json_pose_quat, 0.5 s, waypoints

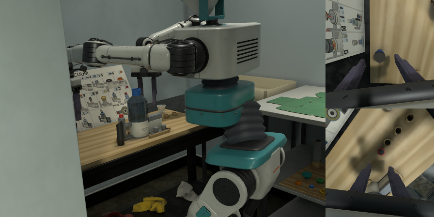R 443 -61 132, 0 0 -100, -93 -37 0, 47. L 639 222 113, 0 0 -100, -100 3 0, 83. Base. Camera -576 1148 512, 59 -76 -25, -80 -60 -6
{"right": {"position": [0.443, -0.061, 0.132], "rotation": [0.001, -0.828, 0.561, 0.001], "gripper": 0.047}, "left": {"position": [0.639, 0.222, 0.113], "rotation": [0.000, 0.695, -0.719, 0.000], "gripper": 0.083}, "base": [0.000, 0.000, 0.000]}

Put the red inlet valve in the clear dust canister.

{"right": {"position": [0.455, -0.094, 0.063], "rotation": [0.000, -0.809, 0.588, 0.000]}, "left": {"position": [0.639, 0.222, 0.112], "rotation": [0.000, 0.695, -0.719, -0.001]}}
